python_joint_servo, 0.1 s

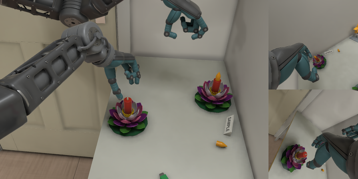R joints 89 27 -93 102 63 -54 10, 550 35 144, 30 -14 -94, 39 92 -1, 63, tips 15 8 125, 24 85 126, 6 88 125, -10 40 66. L joints 64 13 -30 76 26 -93 27, 703 146 245, 0 -6 -100, -100 -1 0, 25, tips 16 -19 107, 16 -75 107, 6 -43 74, -10 -40 66. Torso joints 287. Base. Camera 639 -572 647, -9 76 -64, 99 11 0
right.servo_j([1.556, 0.477, -1.624, 1.783, 1.102, -0.939, 0.182])
right.gripper.move(0.063)
right.move_thumb(0.015, 0.008, 0.125)
right.move_index(0.024, 0.085, 0.126)
right.move_middle(0.006, 0.088, 0.125)
right.move_ring(-0.010, 0.040, 0.066)
left.servo_j([1.115, 0.233, -0.524, 1.334, 0.454, -1.630, 0.475])
left.gripper.move(0.025)
left.move_thumb(0.016, -0.019, 0.107)
left.move_index(0.016, -0.075, 0.107)
left.move_middle(0.006, -0.043, 0.074)
left.move_ring(-0.010, -0.040, 0.066)
torso.move(0.287)
base.move(0.000, 0.000, 0.000)

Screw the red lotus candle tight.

right.servo_j([1.512, 0.481, -1.556, 1.629, 1.538, -0.900, -0.360])
right.gripper.move(0.043)
right.move_thumb(0.015, 0.020, 0.125)
right.move_index(0.024, 0.073, 0.126)
right.move_middle(0.006, 0.076, 0.125)
left.move_thumb(0.016, -0.020, 0.107)
left.move_middle(0.006, -0.044, 0.074)
left.move_ring(-0.010, -0.040, 0.065)
